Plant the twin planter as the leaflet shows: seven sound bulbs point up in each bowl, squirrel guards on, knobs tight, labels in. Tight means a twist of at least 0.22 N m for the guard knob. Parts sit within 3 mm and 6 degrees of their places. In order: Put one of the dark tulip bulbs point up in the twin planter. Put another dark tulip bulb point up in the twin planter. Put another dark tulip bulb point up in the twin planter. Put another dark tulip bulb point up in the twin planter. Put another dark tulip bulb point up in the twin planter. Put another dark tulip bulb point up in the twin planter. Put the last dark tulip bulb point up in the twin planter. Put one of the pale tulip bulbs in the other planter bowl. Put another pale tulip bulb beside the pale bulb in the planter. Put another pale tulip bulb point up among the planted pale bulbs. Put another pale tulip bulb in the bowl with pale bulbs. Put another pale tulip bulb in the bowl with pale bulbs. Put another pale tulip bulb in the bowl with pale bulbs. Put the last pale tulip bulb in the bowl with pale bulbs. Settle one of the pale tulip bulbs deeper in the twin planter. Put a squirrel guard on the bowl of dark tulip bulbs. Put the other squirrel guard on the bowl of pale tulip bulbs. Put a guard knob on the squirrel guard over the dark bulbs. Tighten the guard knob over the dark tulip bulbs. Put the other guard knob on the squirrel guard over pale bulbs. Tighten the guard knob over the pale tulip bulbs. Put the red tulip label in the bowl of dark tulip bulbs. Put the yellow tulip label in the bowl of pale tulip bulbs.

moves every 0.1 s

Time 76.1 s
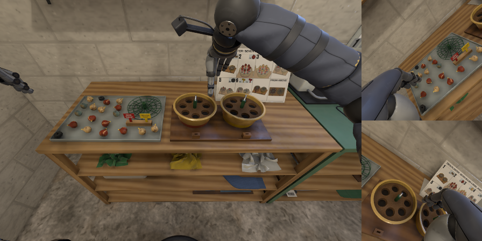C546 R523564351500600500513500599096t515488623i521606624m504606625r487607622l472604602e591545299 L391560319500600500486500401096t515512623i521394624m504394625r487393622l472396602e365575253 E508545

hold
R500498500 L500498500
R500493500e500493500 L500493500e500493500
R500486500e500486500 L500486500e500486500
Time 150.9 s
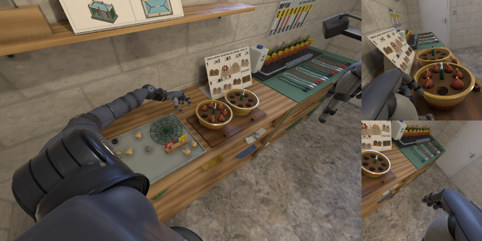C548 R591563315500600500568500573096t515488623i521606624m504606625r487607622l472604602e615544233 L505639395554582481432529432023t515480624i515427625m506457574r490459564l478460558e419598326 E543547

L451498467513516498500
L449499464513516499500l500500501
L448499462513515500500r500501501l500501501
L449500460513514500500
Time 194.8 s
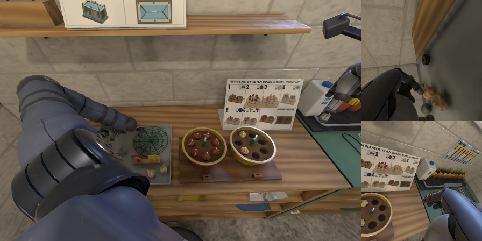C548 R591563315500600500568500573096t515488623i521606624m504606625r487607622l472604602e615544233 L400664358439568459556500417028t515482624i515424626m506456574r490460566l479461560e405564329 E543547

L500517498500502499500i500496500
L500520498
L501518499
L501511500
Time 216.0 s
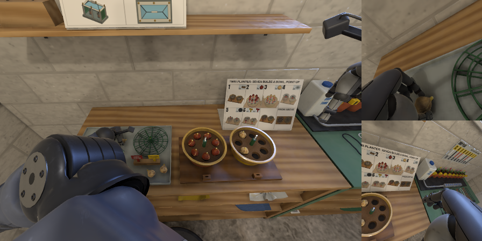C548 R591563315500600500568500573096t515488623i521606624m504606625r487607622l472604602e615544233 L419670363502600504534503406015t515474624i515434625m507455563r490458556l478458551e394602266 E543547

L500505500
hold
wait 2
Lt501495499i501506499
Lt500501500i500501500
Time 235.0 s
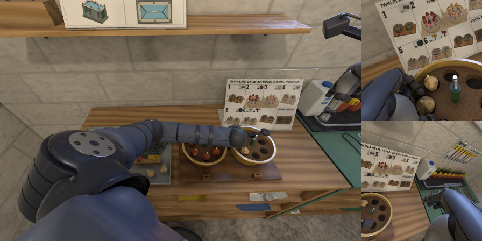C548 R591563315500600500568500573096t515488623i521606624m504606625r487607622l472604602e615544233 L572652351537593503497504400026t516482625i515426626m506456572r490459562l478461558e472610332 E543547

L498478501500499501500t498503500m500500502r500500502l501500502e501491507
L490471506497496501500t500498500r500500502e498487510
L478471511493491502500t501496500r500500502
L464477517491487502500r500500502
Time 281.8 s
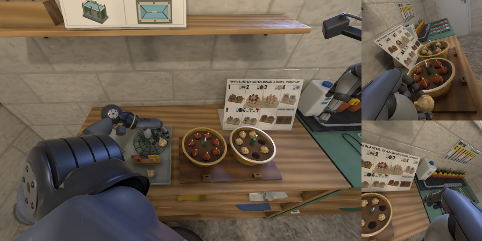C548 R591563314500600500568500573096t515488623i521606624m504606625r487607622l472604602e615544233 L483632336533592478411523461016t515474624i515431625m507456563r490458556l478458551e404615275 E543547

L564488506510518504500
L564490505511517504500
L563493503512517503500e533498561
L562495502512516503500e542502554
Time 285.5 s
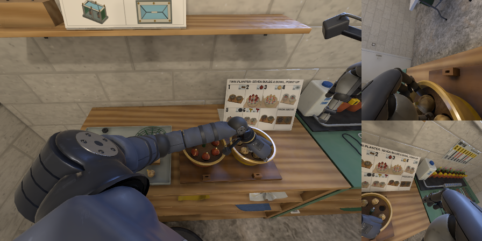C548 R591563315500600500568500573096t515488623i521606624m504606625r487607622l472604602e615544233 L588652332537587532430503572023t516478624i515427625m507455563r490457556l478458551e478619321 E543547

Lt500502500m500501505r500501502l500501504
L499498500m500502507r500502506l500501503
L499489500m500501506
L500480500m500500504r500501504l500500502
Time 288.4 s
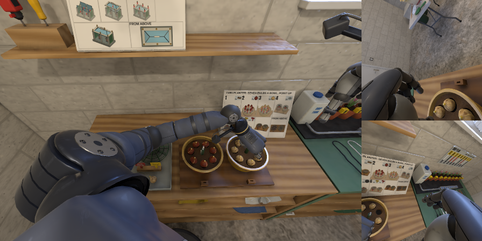C548 R591563315500600500568500573096t515488623i521606624m504606625r487607622l472604602e615544233 L573643329537590522444503583030t515484624i515422625m506457574r490460566l479461559e469615328 E543547

L440515491497518506500
L438516490497519507500
L438516490497519507500
L438516490498519507500
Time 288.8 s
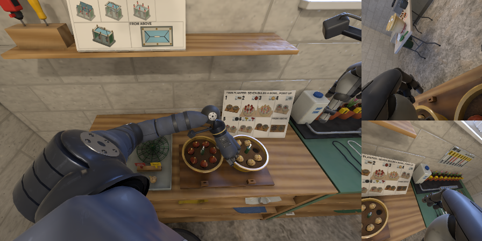C548 R591563315500600500568500573096t515488623i521606624m504606625r487607622l472604602e615544233 L547649325533594509468502595031t515485624i515422625m506457574r490460566l479461559e451613329 E543547

L437517491499519508500
L437517492499519508500
L438517492499519508500
L438518493500519508500
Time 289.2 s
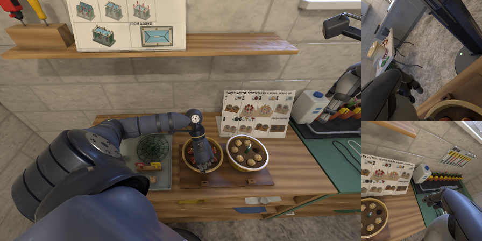C548 R591563315500600500568500573096t515488623i521606624m504606625r487607622l472604602e615544233 L521656321524597500495501600031t515485624i515422625m506457574r490460566l479461559e435607329 E543547

L438519493500519508500
L438520494500520508500
L439521495501520507500
L440523496502520507500
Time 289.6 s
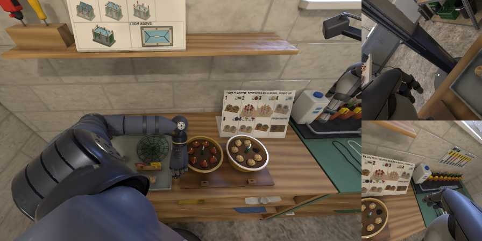C548 R591563315500600500568500573096t515488623i521606624m504606625r487607622l472604602e615544233 L494665318514599496523501597031t515485624i515422625m506457574r490460566l479461559e423599328 E543547

L442524498503519507500
L447525499503518507500
L454525500503516506500
L466524500502514505500
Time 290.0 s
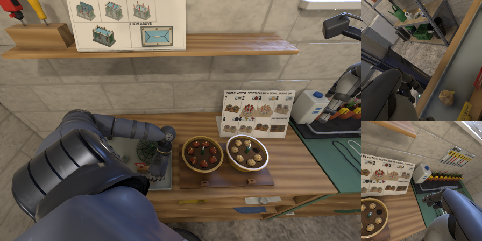C548 R591563315500600500568500573096t515488623i521606624m504606625r487607622l472604602e616544233 L471676318504600498548500588031t515485624i515422625m506457574r490460566l479461559e416594327 E543547

L478521500502511503500
L490513500502506502500
L497504500
hold
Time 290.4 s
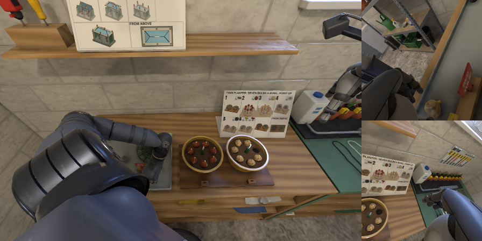C548 R591563315500600500568500573096t515488623i521606624m504606625r487607622l472604602e615544233 L464682318501600500557500582031t515485624i515422625m506457574r490460566l479461559e416595326 E543547

hold
L501509500t500496500i500504500
L501518501t500494500i500505500m500500499
L500521501499501500500t500497500i500503500m500499500
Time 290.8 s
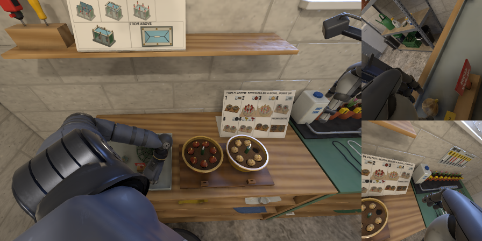C548 R591563315500600500568500573096t515488623i521606624m504606625r487607622l472604602e615544233 L465686318501600500557500582026t515481624i515425625m506457574r490460566l479461559e417597325 E543547

L500517500t500496500i500504500m500500499
L500510500t500501500i500499500m500500501
Li500499500
hold
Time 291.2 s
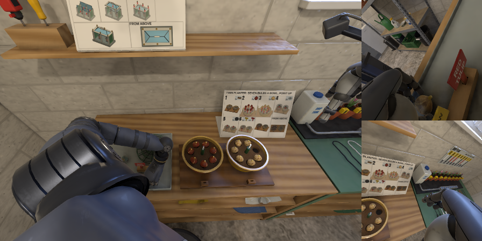C548 R591563315500600500568500573096t515488623i521606624m504606625r487607622l472604602e615544233 L465690318501600499558500582025t515481624i515425626m506457575r490460566l479461559e418600324 E543547

hold
Lt501496500i500505500
Lt501495500
Lt500495500i500505500
Lt500496500i500506500
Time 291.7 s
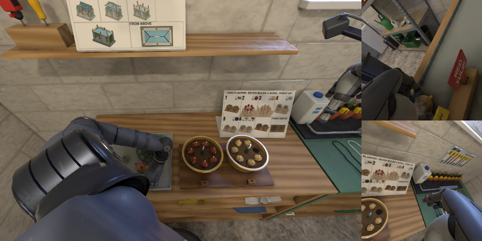C548 R591563315500600500568500573096t515488623i521606624m504606625r487607622l472604602e615544233 L465690318501600499558500582018t515476624i515430626m506457575r490460566l479461559e418600324 E543547

Lt500496500i500506500
Lt500499499i500503499
Lt500494499i500506498m500500498r500500499l500500499
Lt501489497i501510497m500500497r500500497l500500497
Lt501489498i501509498m500500497l501500497
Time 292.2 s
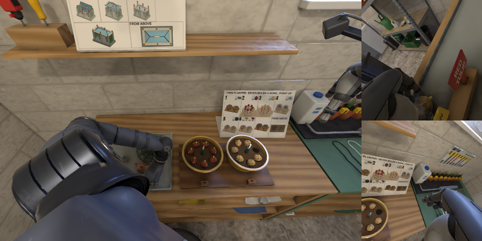C548 R591563315500600500568500573096t515488623i521606624m504606625r487607622l472604602e615544233 L465690318501600499558500582017t515476624i515433625m506456573r490460565l479461558e418600324 E543547

Lt501489498i501510498m500500497r500500497
L500498499m500500497r500500497l501499498
L500490499500499500500t501489498m500500497l500500498
L500481500500497501500i502511497m500500497r500500497l500500498
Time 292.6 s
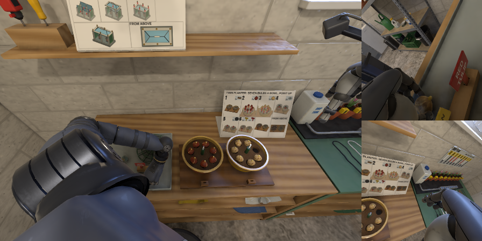C548 R591563315500600500568500573096t515488623i521606624m504606625r487607622l472604602e615544233 L465689318501600499557500582016t515475624i515432625m506456569r491460561l479460555e418599325 E543547

L501481500501493501500m500500497l500500498
L502487499501488500500m500500497r500499497l500499498
L504493498501482500500m500500497l500499498
L505497498501478500500
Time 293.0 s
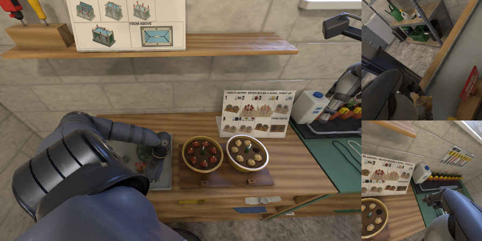C548 R591563315500600500568500573096t515488623i521606624m504606625r487607622l472604602e615544233 L466683318500600501542499591016t515475624i516433625m506456565r491459558l479460552e415594325 E543547

L505500498501476500500m500499498r499499499l500499499
L504501499502474500500
L503502499502474500500e489493494
L503503499501474500500t501488497m500499499r500499499l500499499
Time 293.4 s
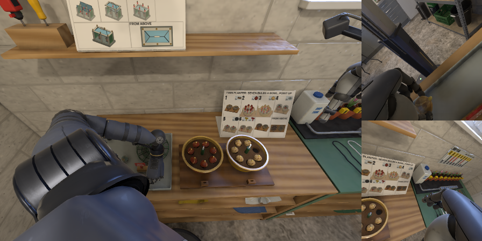C548 R591563315500600500568500573096t515488623i521606624m504606625r487607622l472604602e615544233 L467683317499600503506497600016t515475624i516433625m506455563r490458557l478459551e411591324 E543547

L502503500501474500500
L502503501501474500500
L501503500501474500500
L500502501500474500500
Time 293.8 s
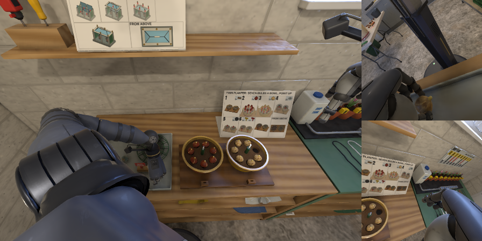C548 R591563315500600500568500573096t515488623i521606624m504606625r487607622l472604602e615544233 L468685317497600503468496594017t515475624i516432625m506454563r490458556l478458551e407587322 E543547

L500502501500474499500
L499502502500474499500
L497502502500474499500
L496501503500474498500
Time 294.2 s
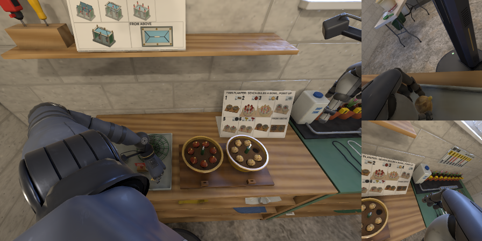C548 R591563315500600500568500573096t515488623i521606624m504606625r487607622l472604602e615544233 L468685318497600501434497575017t515475624i516432625m506454563r490458556l478458551e403581321 E543547

L496500503500476497500
L497500502500478497500
L497501501500481498500
L497501501500485498500
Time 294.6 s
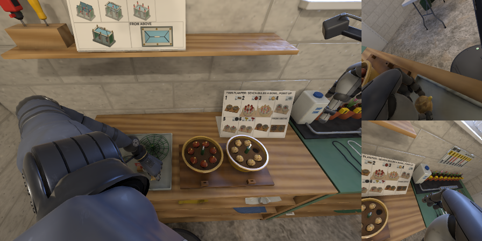C548 R591563315500600500568500573096t515488623i521606624m504606625r487607622l472604602e615544233 L466686319500600500413499549017t515475624i516432625m506454563r490458556l478458551e401575321 E543547

L498500501501492499500
hold
L500500499500500500500
hold
L500501500
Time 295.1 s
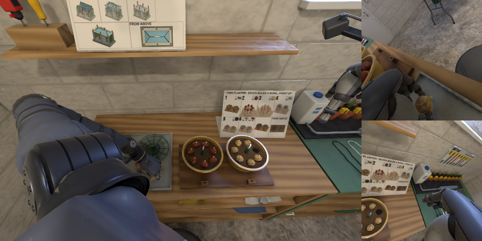C548 R591563315500600500568500573096t515488623i521606624m504606625r487607622l472604602e615544233 L466686319501600501409500542017t515475624i516432625m506454563r490458556l478458551e400574321 E543547

L500505499
L500509499
L501511499
L501509500
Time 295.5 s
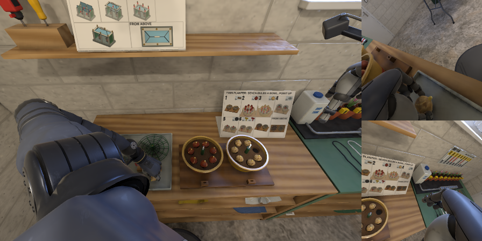C548 R591563315500600500568500573096t515488623i521606624m504606625r487607622l472604602e615544233 L466689319501600501409500543017t515475624i516432625m506454563r490458556l478458551e400578319 E543547

L500505499
hold
L500500500
hold
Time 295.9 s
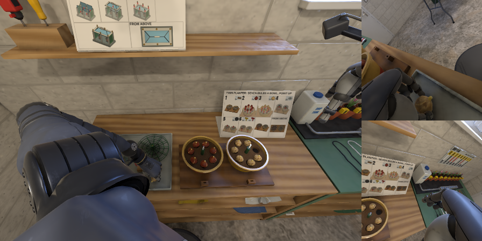C548 R591563315500600500568500573096t515488623i521606624m504606625r487607622l472604602e615544233 L466690319501600501410500543017t515475624i516432625m506454563r490458556l478458551e400579319 E543547

Lt501492498i501508498
Lt500497500i500503500
Lt500501500i500499500
Lt500502500i500498500
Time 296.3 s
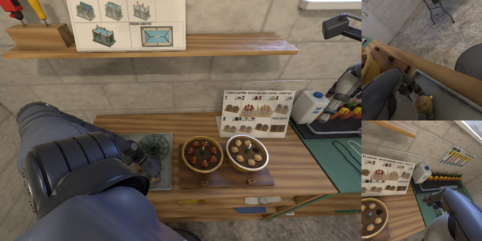C548 R591563315500600500568500573096t515488623i521606624m504606625r487607622l472604602e615544233 L466690319501600501410500543019t515476624i515431626m506454563r490458556l478458551e400579319 E543547

Lt500503500i500497500
Lt500503500i500497500
Lt500503500m500500501r500500501l500500501
Li500498500m500501505r500500503l500502504
Lm500502507r500501503l500501503
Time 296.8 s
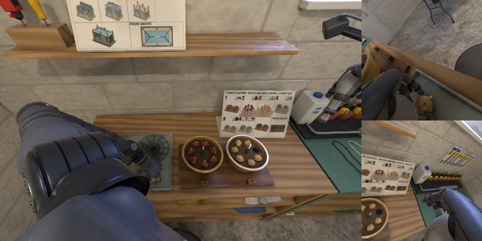C548 R591563315500600500568500573096t515488623i521606624m504606625r487607622l472604602e615544233 L466690319501600501410500543024t515480624i515427626m506455566r490458558l478459553e400579319 E543547

Lm500502508r500502507l500501504
L500498500m500500506
L500489500m500500504r500500504l501502504
L500480500r500500502
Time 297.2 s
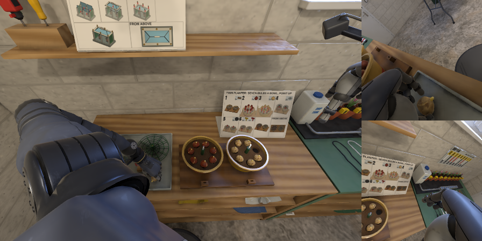C548 R591563315500600500568500573096t515488623i521606624m504606625r487607622l472604602e616544233 L466687319501600501410500543024t515480624i515427626m506457573r490459564l478461557e400577319 E543547

L500483500503499497500r500500502l501501503
L501492499506498493500m500500501
L500498499509498491500
L499499500511497490500
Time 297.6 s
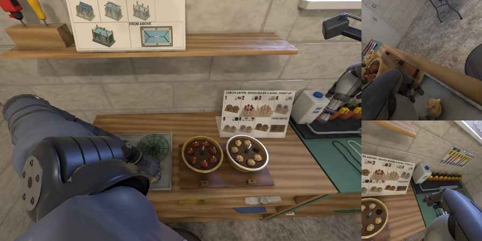C548 R591563315500600500568500573096t515488623i521606624m504606625r487607622l472604602e615544233 L466684319510599511409505540024t515480624i515427626m506457574r490460566l479461559e397572318 E543547

L499498500513496487500
L499497501515496485500
L498496502518496484500e478534417
L499496501519496485500e489537413
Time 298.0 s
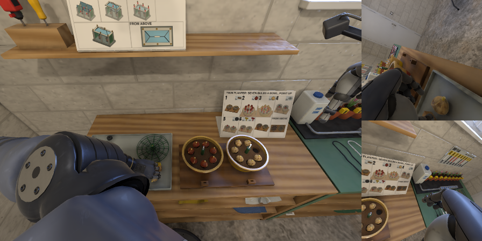C548 R591563315500600500568500573096t515488623i521606624m504606625r487607622l472604602e616544233 L467682321530589534409517537024t515480624i515427626m506457574r490460566l479461559e387582291 E543547

L498497497521497486500e502536414
L498499495522497488500
L498502493522497490500
L498505492521497492500
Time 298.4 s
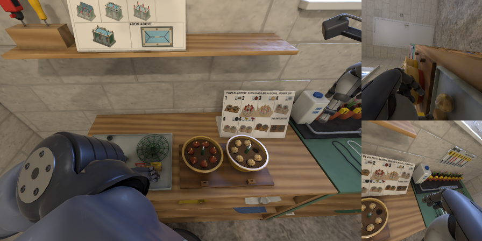C548 R591563315500600500568500573096t515488623i521606624m504606625r487607622l472604602e615544233 L466681320541568561410520539024t515480624i515427626m506457574r490460566l479461559e391597258 E543547

L497506492518497494500
L498507494514497495500
L499505497507498497500
L500502499502499499500
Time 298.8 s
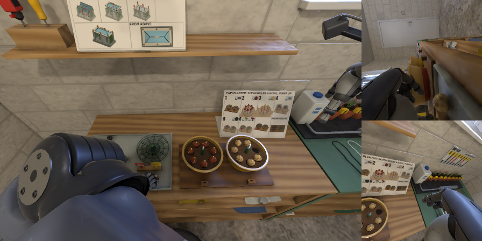C548 R591563315500600500568500573096t515488623i521606624m504606625r487607622l472604602e615544233 L465683318543554573410519539024t515480624i515427626m506457574r490460566l479461559e401605243 E543547

L500500500
hold
L500501500t500504500i500496500
L501509500500501500500t500505500i500495500
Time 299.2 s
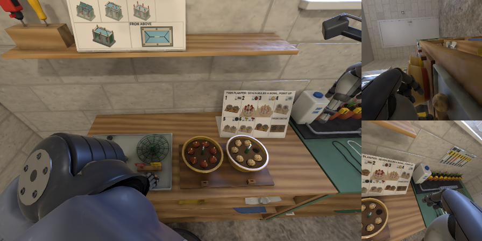C548 R591563315500600500568500573096t515488623i521606624m504606625r487607622l472604602e615544233 L465683318543554572410518539027t515482624i515424626m506457574r490460566l479461559e401605243 E543547

L501517500
L501519501
L500517501
L500510500
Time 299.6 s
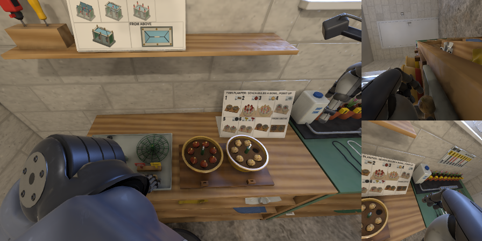C548 R591563315500600500568500573096t515488623i521606624m504606625r487607622l472604602e615544233 L466691318543554572410519540031t515485624i515422626m506457574r490460566l479461559e404610245 E543547

L500504499
hold
hold
Lt500494500i500504500
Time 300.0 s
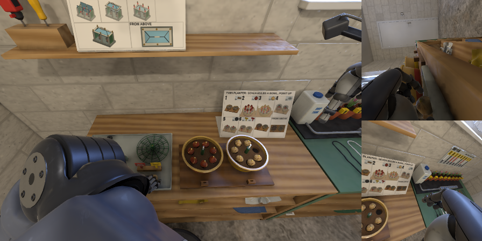C548 R591563315500600500568500573096t515488623i521606624m504606625r487607622l472604602e615544233 L466691318543554572410519540031t515485624i515422626m506457574r490460566l479461559e405610245 E543547

Li500505500
Lt500494500i500505500
Lt500496500i500505500
Lt500496500i500505500
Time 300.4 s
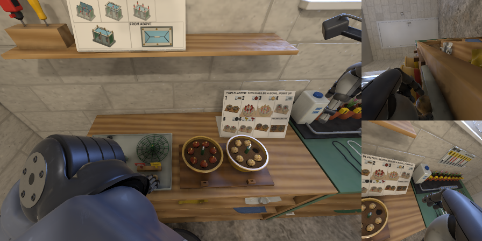C548 R591563315500600500568500573096t515488623i521606624m504606625r487607622l472604602e615544233 L466691318543554572410519540020t515478624i516428626m506457574r490460566l479461559e405610245 E543547

Lt500496500i500506500
Lt500496500i500506500
Lt500499499i500503499
Lt500494499i500506498m500500498r500500499l500500499
Lt501489497i501510497m500500497r500500497l500500497
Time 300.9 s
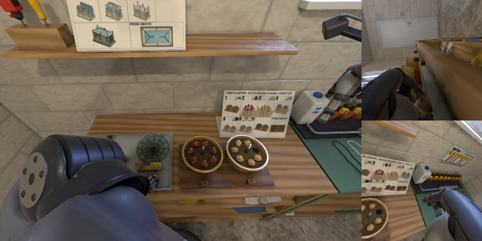C548 R591563315500600500568500573096t515488623i521606624m504606625r487607622l472604602e615544233 L466691318543554572410519540018t515477624i515432625m506457574r490460566l479461559e405610245 E543547

Lt501488497i501510497m500500497l501500497
Lt501488498i501511498m500500497r500500497
L500498500m500500497r500500497l501499498
L500488500t501489498m500500497l500500498
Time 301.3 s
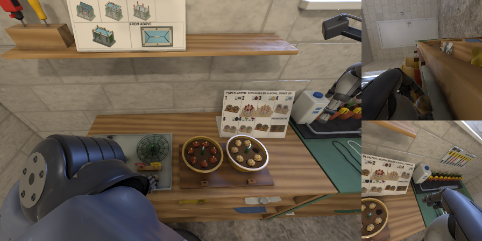C548 R591563315500600500568500573096t515488623i521606624m504606625r487607622l472604602e615544233 L466691318543554572410519540016t515475624i515432625m507456570r490460562l479461556e404610245 E543547

L502476501499500500500i502511497m500500497r500500497l500500498
L508466505495501498500m500500497r500500497l500500498
L516461510492501496500
L528461516488503494500m500500497r500499497l500499498
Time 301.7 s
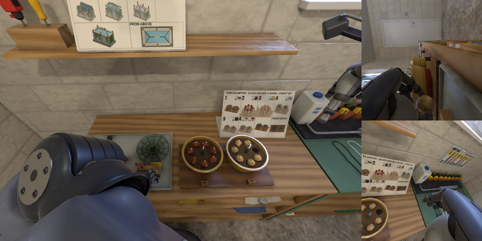C548 R591563315500600500568500573096t515488623i521606624m504606625r487607622l472604602e615544233 L469678320545558568411523539016t515476624i515432625m507456566r490460559l479461553e397603248 E543547

L539463521485504492500
L546466525484504492500
L549470526484503492500m500499498r499499499l500499499
L550473525484501492500
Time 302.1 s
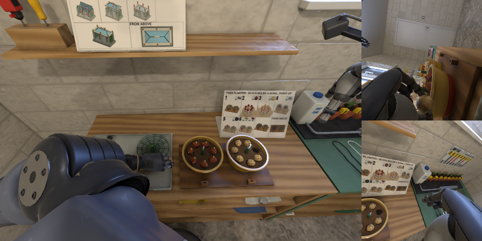C548 R591563315500600500568500573096t515488623i521606624m504606625r487607622l472604602e616544233 L488664329555566551417542536017t515476624i515432625m507456564r490459557l479459551e392600271 E543547

L551474524485500492500
L552475523485498493500t500488497r500498499l500499500
L553476523485497494500
L554477522485496494500
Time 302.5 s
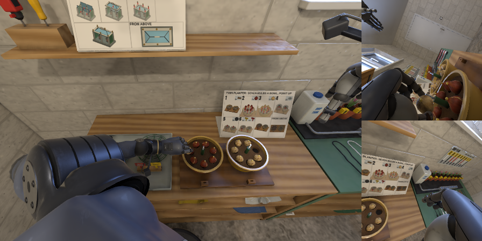C548 R591563315500600500568500573096t515488623i521606624m504606625r487607622l472604602e615544233 L511654339561570536421557523017t515475624i515432625m507455562r490457556l478458551e398603295 E543547

L554479521485494495500
L552481519486493497500
L549482517487493499500
L547484515488492500500
